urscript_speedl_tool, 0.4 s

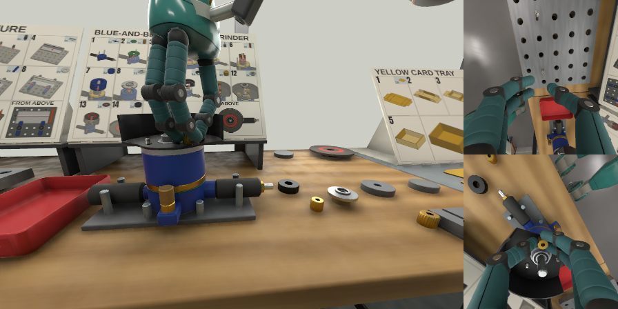R -49 27 210, -2 100 -5, -46 -6 -88, 7, tips 0 -13 145, 12 8 146, -12 15 147. L -479 -47 132, 0 100 0, 7 0 100, 19, tips 0 19 145, 12 -18 146, -12 -18 147. Base. Head -6 16. Camera 148, 0 27 96, 100 0 0

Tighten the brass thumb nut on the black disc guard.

speedl(in_tool([-0.001, 0.002, -0.005, 0.00, 0.00, 0.00]), a=5) # right
rq_move(228) # right
set_thumb([0.000, -0.009, 0.000]) # right
set_index([0.000, 0.008, 0.001]) # right
set_middle([0.000, 0.003, 0.001]) # right
speedl(in_tool([0.000, 0.000, 0.000, 0.00, 0.00, 0.00]), a=5) # left
rq_move(216) # left
set_thumb([0.000, 0.000, 0.000]) # left
set_index([0.000, 0.000, 0.000]) # left
set_middle([0.000, 0.000, 0.000]) # left
set_base([0.000, 0.000, 0.000])
set_head([0.00, 0.00])
